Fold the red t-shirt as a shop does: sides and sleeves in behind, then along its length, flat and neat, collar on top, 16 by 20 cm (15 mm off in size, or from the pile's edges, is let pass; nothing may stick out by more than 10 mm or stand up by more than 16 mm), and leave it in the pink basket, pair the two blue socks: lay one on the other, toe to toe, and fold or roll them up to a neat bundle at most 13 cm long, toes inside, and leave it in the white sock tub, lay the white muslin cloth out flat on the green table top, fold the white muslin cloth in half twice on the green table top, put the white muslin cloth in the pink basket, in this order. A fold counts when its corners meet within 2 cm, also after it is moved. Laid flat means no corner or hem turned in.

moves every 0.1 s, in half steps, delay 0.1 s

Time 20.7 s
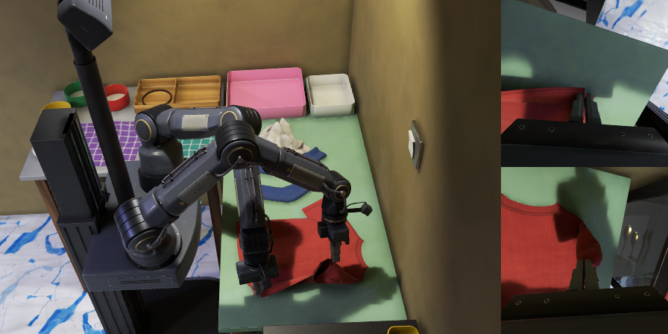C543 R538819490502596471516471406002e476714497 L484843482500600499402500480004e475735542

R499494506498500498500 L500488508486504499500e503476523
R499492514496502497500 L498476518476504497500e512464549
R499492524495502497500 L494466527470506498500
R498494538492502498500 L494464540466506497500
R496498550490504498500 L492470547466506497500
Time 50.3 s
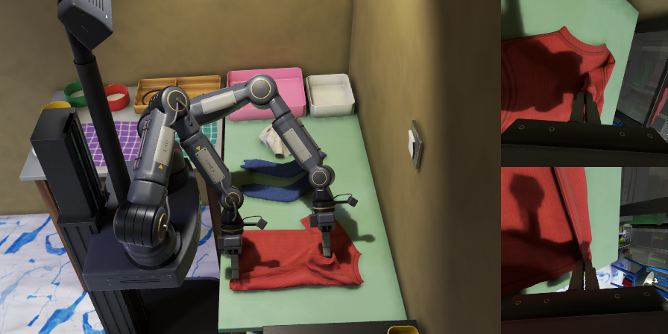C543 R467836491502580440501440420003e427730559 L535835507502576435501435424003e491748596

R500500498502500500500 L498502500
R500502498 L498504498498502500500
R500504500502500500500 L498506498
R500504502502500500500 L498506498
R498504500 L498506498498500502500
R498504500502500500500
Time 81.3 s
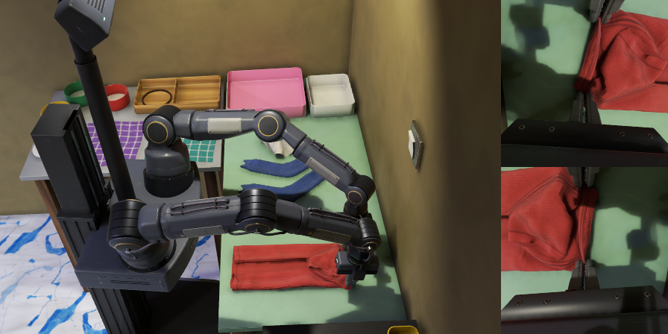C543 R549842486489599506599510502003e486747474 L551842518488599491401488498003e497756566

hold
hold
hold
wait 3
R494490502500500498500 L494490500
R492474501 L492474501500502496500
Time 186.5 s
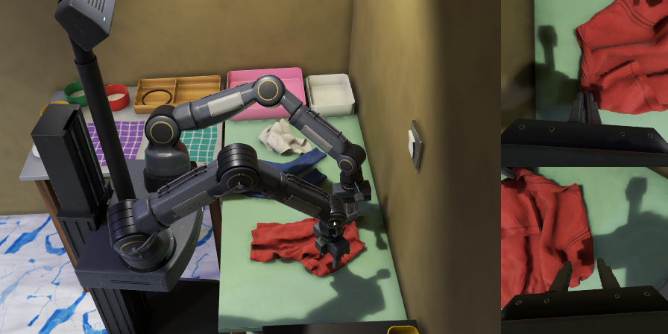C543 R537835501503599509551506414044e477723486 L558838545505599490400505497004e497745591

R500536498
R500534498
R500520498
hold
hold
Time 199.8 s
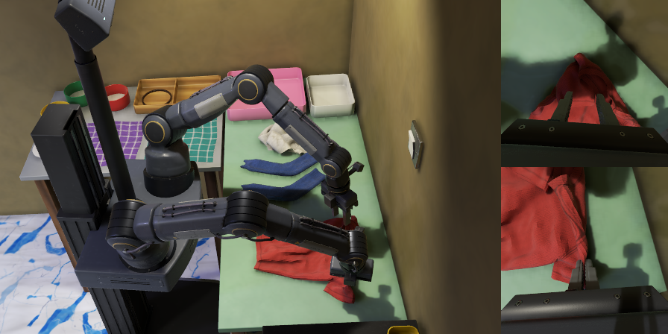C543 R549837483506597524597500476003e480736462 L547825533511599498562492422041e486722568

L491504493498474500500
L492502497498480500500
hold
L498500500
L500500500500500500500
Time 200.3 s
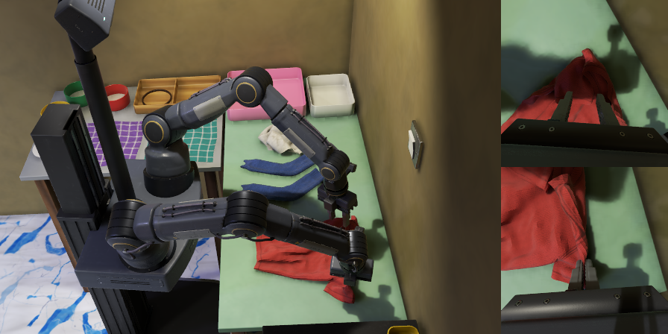C543 R549837484506597524597500476003e480736462 L546826532511599499573491432041e485722566

hold
L498498502
L494500498500502500497
L491504489500504500500
L488510481498508502500
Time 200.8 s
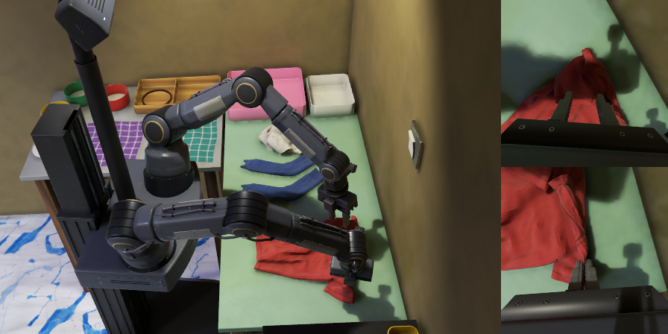C543 R549837484506597524597500476003e480736462 L546827531510599499572491431041e485722565

L486514475498510502500
L484520473498512504493
L484526473500514504500
L488530481500514504497
L491530487498514504500
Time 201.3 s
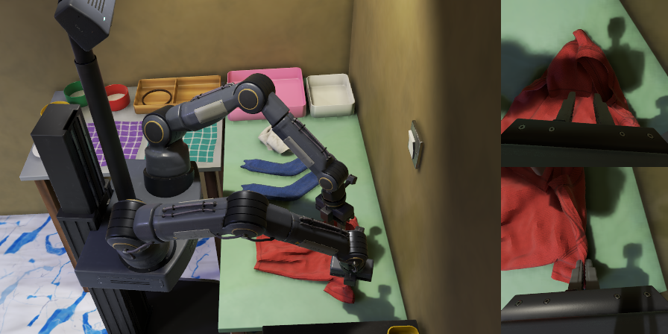C543 R549837483506597524597500476003e480736462 L542833524507600497564493424028e487727563

L495530494498510502500
L496532500
L498530502500502500500
L500524502
L498514500
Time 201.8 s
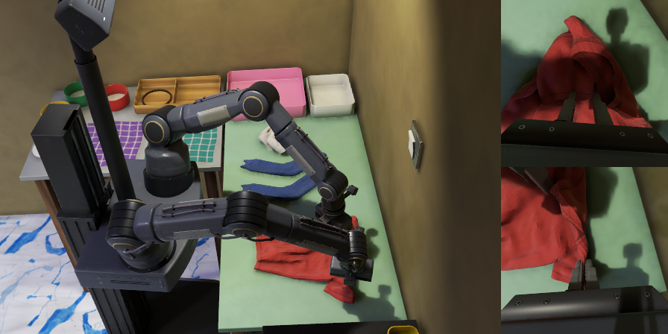C543 R549837483506597524597500476003e480736462 L542841523505600496560493421028e490732562

L498506502
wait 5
L498498502500500500494
L496500504500500500490
L496500504500500500490
L496500506500500500490
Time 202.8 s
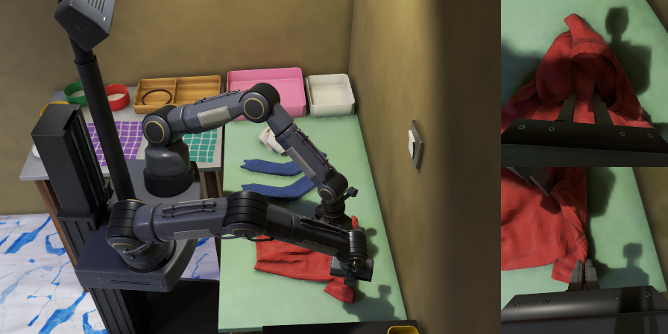C543 R549837483506597524597500476003e480736462 L542842524505600496561493421028e490732562

L496498506
L496498506500500500492
hold
L496500504498500498497
L496500504
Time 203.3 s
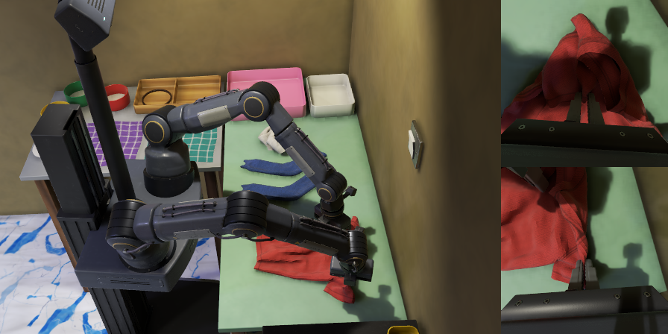C543 R549837483506597524597500476003e480736462 L541841525505600496561493421005e489731562

L494498505500500500497
L494500505
L496500506500500500504
hold
hold
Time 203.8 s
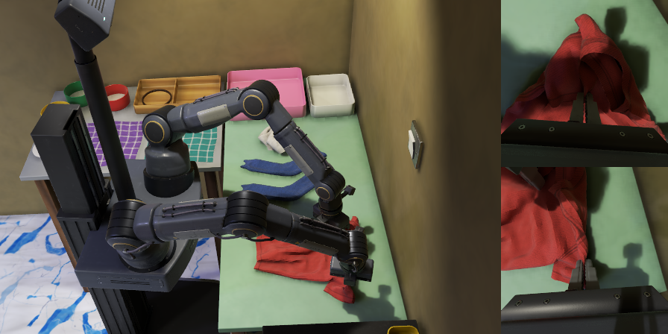C543 R549837483506597524597500476003e480736462 L540841526506600495561493421003e489731563

hold
L498500502500500500495
Le503506506
hold
hold
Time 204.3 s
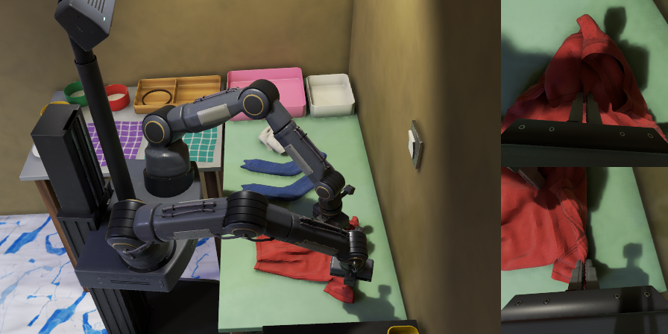C543 R549837483506597524597500476003e480736462 L540841526506600495561493421005e489731564

hold
L498500500
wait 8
L498492504500504500500
L496484506502508500500
L495474508502512498500
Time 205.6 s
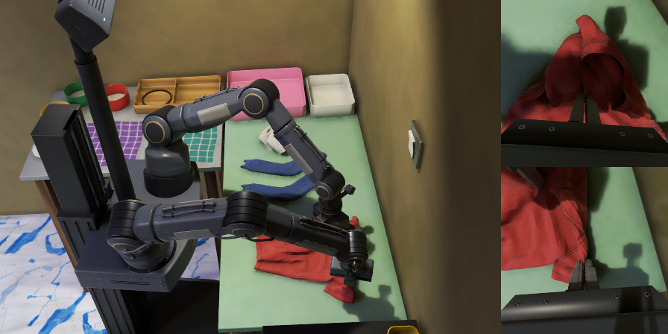C543 R549837483506597524597500476003e480736462 L540840526506600496558493419003e489730564

L495466508500516496500
L493460509500518496500
L493462511502518498500
L495470508502514500500
L498478506502510500500
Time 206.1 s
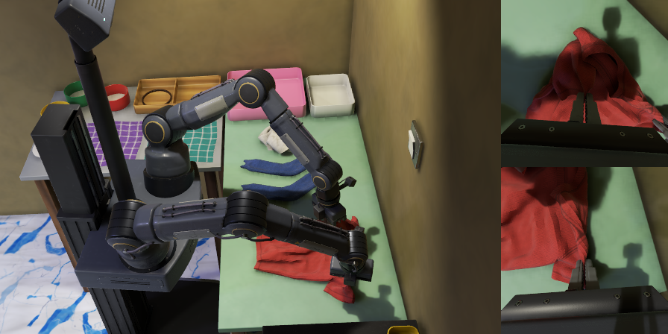C543 R548837484506597524597500476003e480736462 L539832528507600496546493412003e486724568

L498488504
hold
L498498502500502498500
L498498502
hold
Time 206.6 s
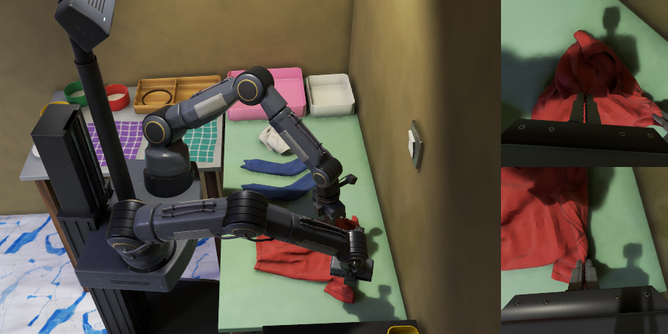C543 R549837484506597524597500476003e480736462 L539830529508600496544493410003e486722568

hold
hold
R496492500500498500500 L498494506500506500500
R494484500 L495488512500514500500
R490472499500496498500 L492480519500524498500
R488466499 L490474523500530498500
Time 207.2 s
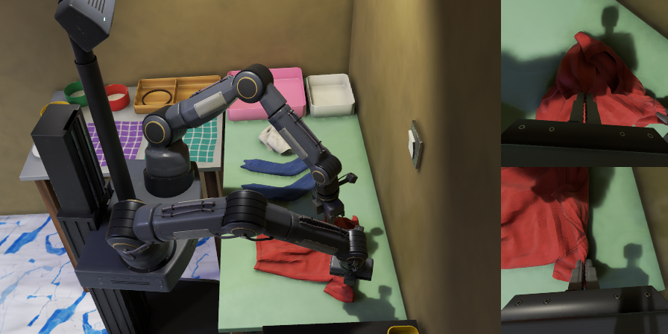C543 R548834483506597524597500477003e479734462 L538828531508600496535493407003e485721571

R484458497500496500500 L488468527500534498500
R480456496500494500500 L488464529502536498500
R478450494500494500500 L485460533502540498500
R474452494500494500500 L485458533502538498500
R473448492500494500500 L485456533502538498500
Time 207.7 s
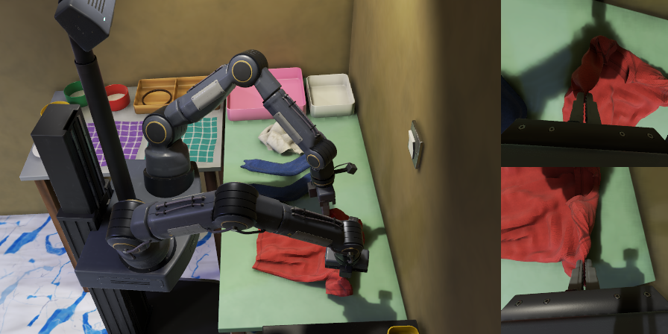C543 R543823482505597524598500481003e474725459 L535819538508600494504494400003e481714581

R471446492498494500500 L483454533502538498500
R471444492500496500500 L481452535502540498500
R468444493500496500500 L481452535500538498500
R464440493500494500500 L477448536498538498500
R460436495500494498500 L469444534498538498500
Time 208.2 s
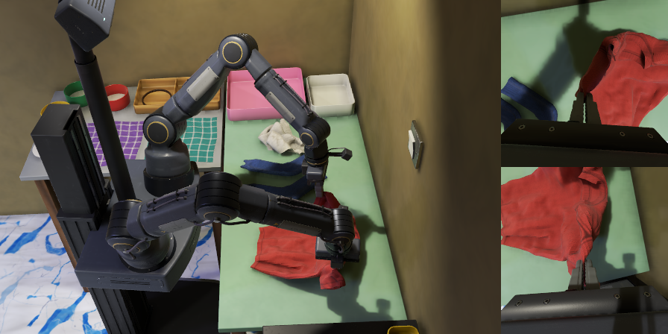C543 R536809480504597524599499485003e465714457 L531807547508599492470495405003e474707593

R454432492500494498500 L461438533498538496500
R450430492 L455436530498538496500
R447428492502496500500 L449432530496538498500
R442426493502494500500 L445430530496538498500
R440426493502494500500 L442430527498538498500
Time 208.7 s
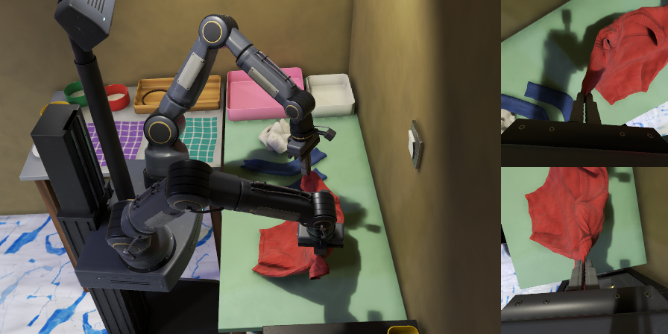C543 R523791478505597525599498490003e449701454 L520790555508599487439494421003e459698605

R438428493500494500500 L440432525498538496500
R437428491500494500500 L440432523498538496500
R435430491 L440434525498538496500
R432430492500496500500 L438434523498538496500
R430432492500494500500 L434436521496538496500
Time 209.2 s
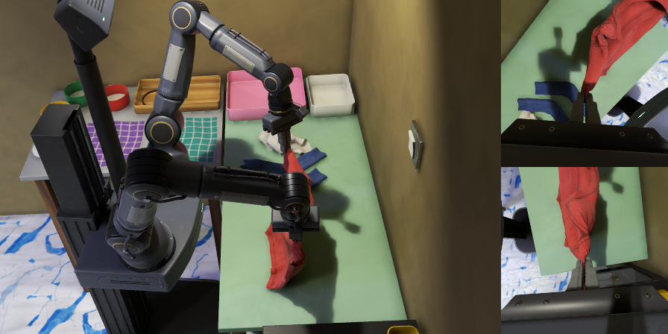C543 R507773476504597525600497494003e430692453 L504773561507598483416496446003e438691612

R428434492500494500500 L430436518497538494500
R424434492500494500500 L426438516497538494500
R420434493500494500500 L423436514497538494500
R418434493500494500500 L421436512497538494500
R420438495500494500500 L421440510497536494500
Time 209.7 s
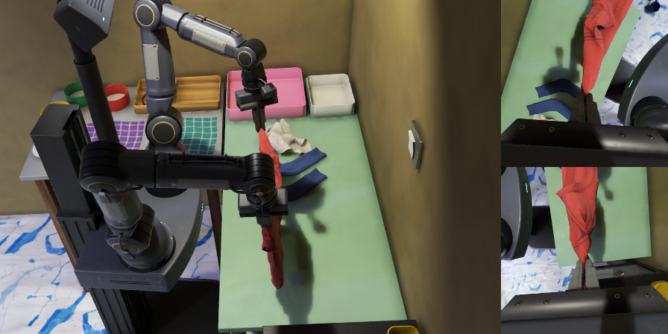C543 R487756474504597525600496499003e408688454 L485757565506597478403501476003e412687612

R426446496500494500500 L427448508497532494500
R438456497 L439458507496526496500
R452466496 L453468504498520498500e449506490
R474482498 L476482502500512500500
L492494501
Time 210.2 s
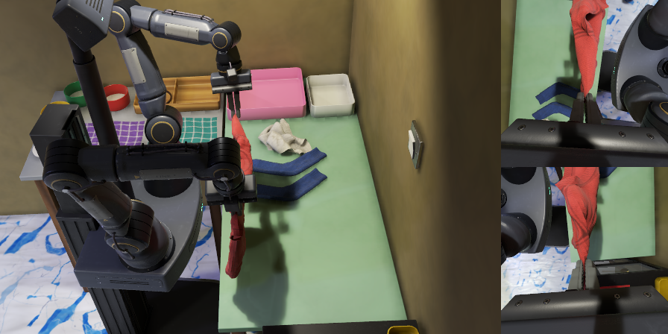C543 R473746473504597525600496501003e393688456 L472747566505597474400504497003e396689610

R500500500500498500500
hold
hold
L498498500500500498500
hold
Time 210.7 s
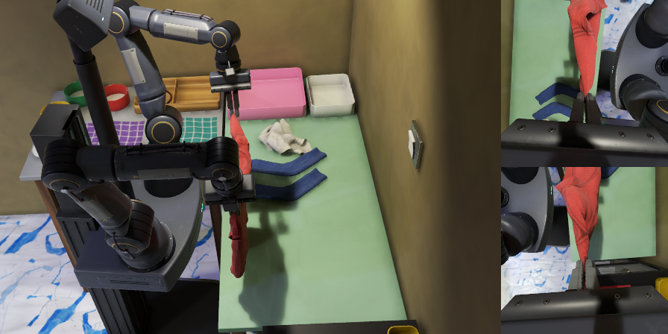C543 R474746473503597526600496502003e393688456 L472747566505597475400504497003e396689610

hold
L500500502
hold
hold
hold
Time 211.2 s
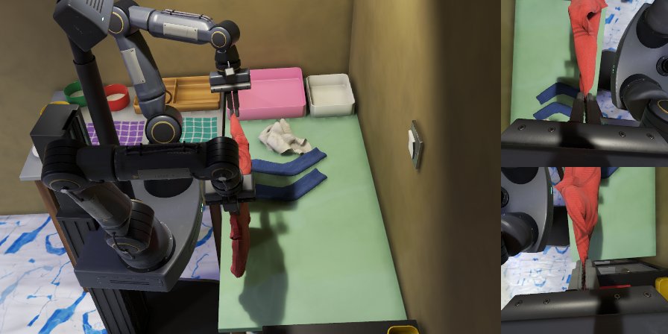C543 R474746473503597526600496502003e394688456 L472747566505597475400504497003e396689610

hold
hold
hold
hold
hold
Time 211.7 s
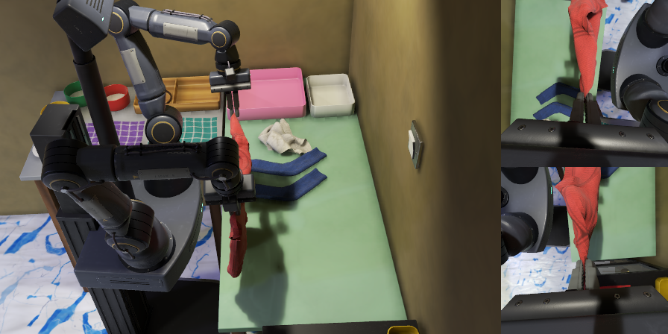C543 R474746473503597526600496502003e394688456 L472747566505597475400504497003e396689610

hold
hold
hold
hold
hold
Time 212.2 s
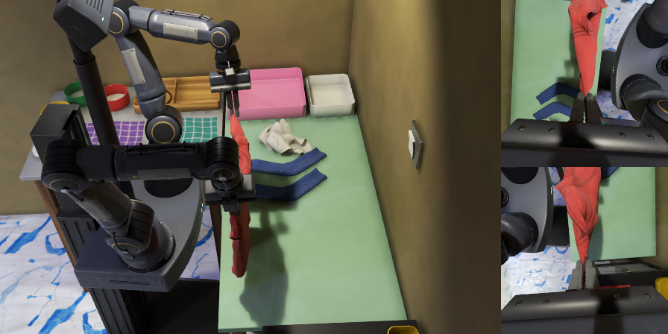C543 R474746473503597526600496502003e394688456 L472747566505597475400504497003e396689610

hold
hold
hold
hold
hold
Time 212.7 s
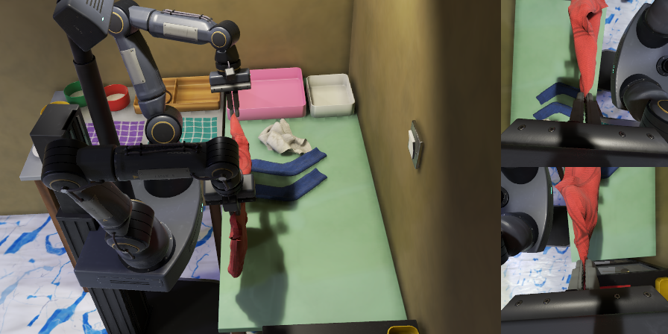C543 R474746473503597526600496502003e394688456 L472747566505597475400504497003e396689610

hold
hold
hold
R482510501 L480510500
R464522499 L462522499
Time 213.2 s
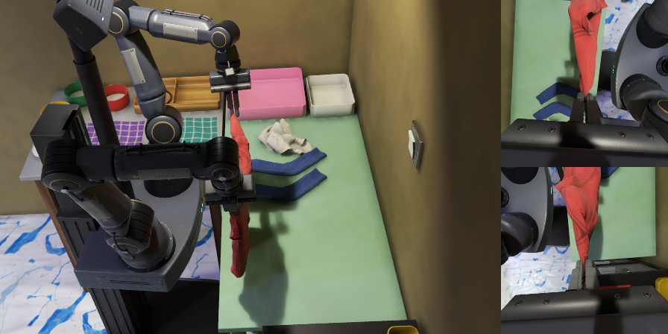C543 R473747473503597526600496502003e392688456 L471748566505597475400504497003e395689610

R450536498 L450536498
R456546498 L456546498
R480558498500502502500 L478556500500498502500
R510564499498504504500 L508562503502496506500
R538568499498506504500 L536568503501496510500
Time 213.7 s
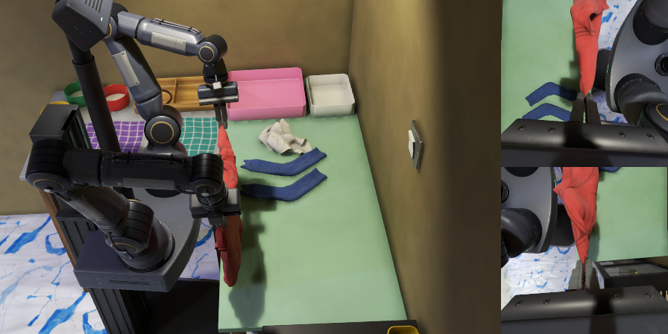C543 R466760472503597525600497500003e388688457 L464761566504597475400503496003e390690609

R558568501498508504500 L554568502501494510500
R564566501498506504500 L560564503501494508500
R562562501498504502500 L560562503503496506500
R560558501498504500500 L560558503504496504500
R562556501498504500500 L560554503504496504500
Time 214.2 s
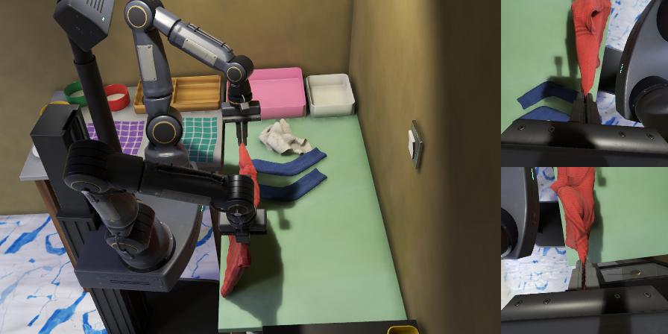C543 R481777472501597523600500495003e409688454 L478778567497597477400495492003e417687612

R564556501498504502500 L562554503502496504500
R564556501498504502500 L562556503502496504500
R564556501498504502500 L562556503502496504500
R562558501500504500500 L562556503504496504500
R560556501500504500500 L560554503504498502500
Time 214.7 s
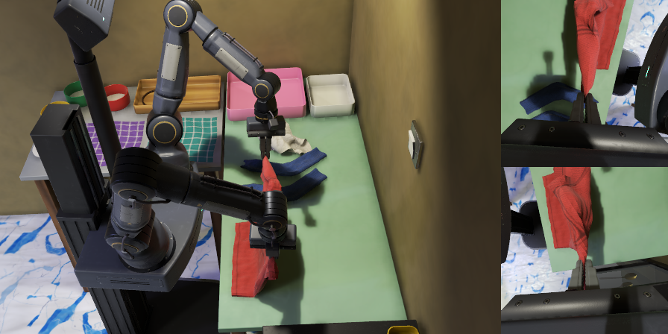C543 R498792473500597522600502492003e432694452 L495792567493597478401490488003e443693614

R560558501498504500500e580534509 L560556503504496502500
R562558501498504502500 L560556503504496502500
R562556503498504500500 L558556503504496502500
R562556501498504500500 L560558501504496502500
R562556501498504500500 L560556501504496502500
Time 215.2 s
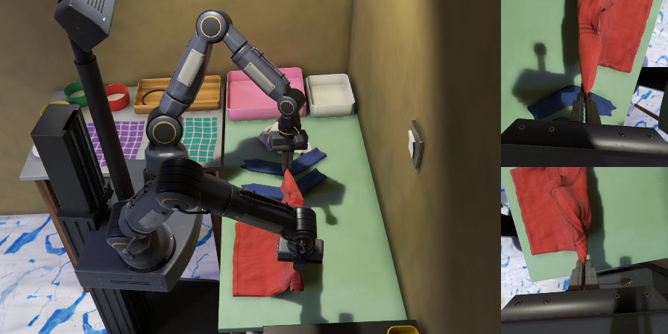C543 R515807473499598521599503488003e452704453 L511808568491598481402488484003e463703613

R560556499498504502500 L560554503504496502500
R562556501498506502500 L560554503504496502500
R564554501498506502500 L562554503504496504500
R564554501498506500500 L562554503506496504500
R562554501498506500500 L560552503506494502500
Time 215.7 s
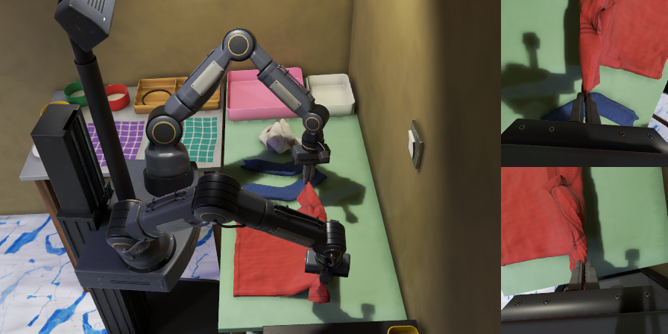C543 R532822473498598520599505484003e469719456 L528822568487598485403485480003e480718608

R560556501498506502500 L556552501508494503500
R558554501498506502500 L554552502508494503500
R550550500496506502500 L548550502508494503500
R540540499496506500500 L538540503506494500500
R528530500498506500500 L526528502504496500500
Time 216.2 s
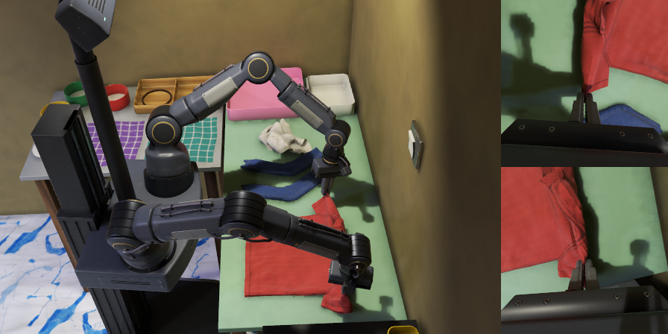C543 R546836473497598517597507478003e480737461 L541835569485598490405483474003e491732601

R514514499 L512514501
hold
L498498500
hold
L498498500500498500500
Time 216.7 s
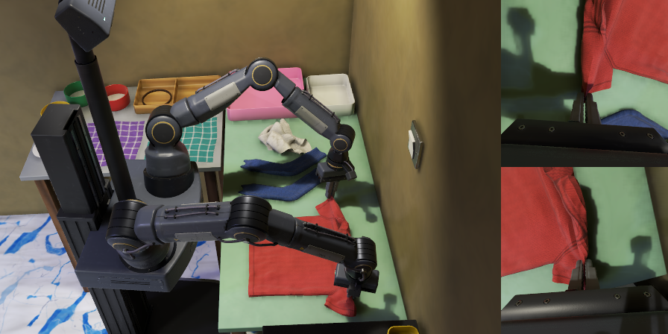C543 R548838473498598517597506477003e482740462 L543837569486599491405484473003e492735600

hold
hold
R496500502 L496500500
R494502503 L494502498
R494504503 L494506498
R494504502 L494506498
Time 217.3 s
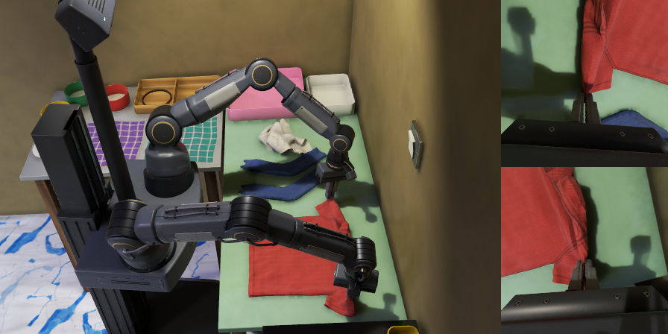C543 R548838474498598517597506477003e482740462 L543838569486599490405484473003e492735600

R496504502500500500510 L496506500500500500510
R496504502500500500505 L496504500500500500505
R498502502500500500515 L498502500500500500515
R498502500 L500500500
R502500500 L502500500
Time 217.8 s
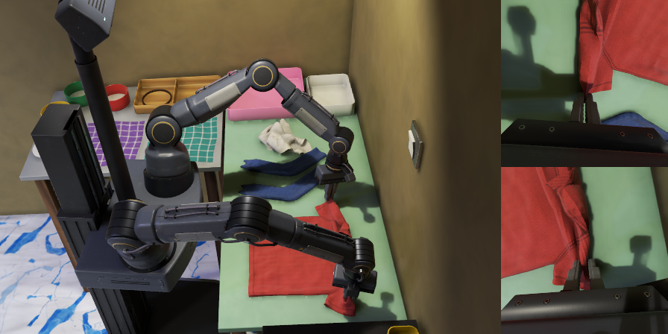C543 R547840474498598517597506477013e482740462 L542839568486599491405484473007e492735600

hold
hold
R498498500
hold
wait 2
R508498497500500498500 L508498503
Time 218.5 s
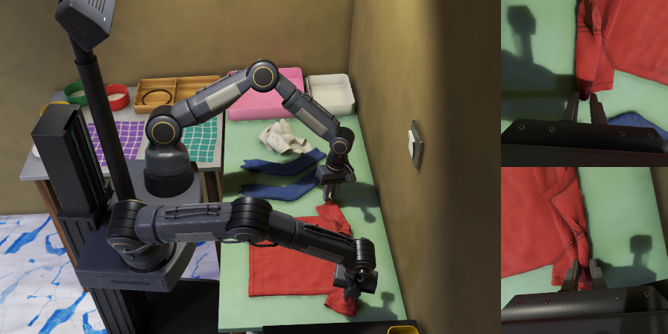C543 R548840474497598517597507477018e482741462 L543840568486598491405483473018e492736600

R521498494500500496500 L520498506
R531500492501502492500 L529500508
R533498493501502490500 L532498507500500498500
R526490496501504490500 L528490504499496492500
R518480501499508490500 L518480499499494484500
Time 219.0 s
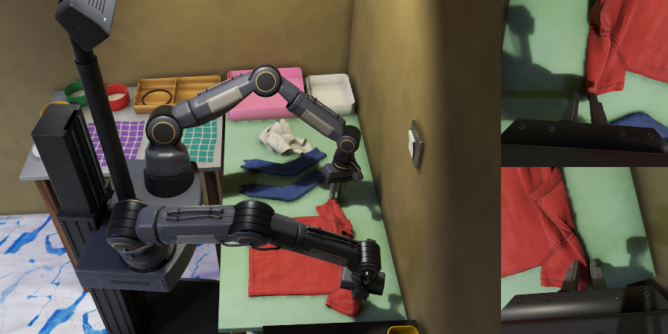C543 R555839473504598518597501475018e483744462 L550839570487599490405485472018e494739599

R510464505499510490500 L510462499498490476500
R505450506497512492506 L506450495498488474506
R500452506497518494500 L503450492500482478500
R493460507497524494513 L497460488501476482513
R483468507498528496500 L489468483503470488500
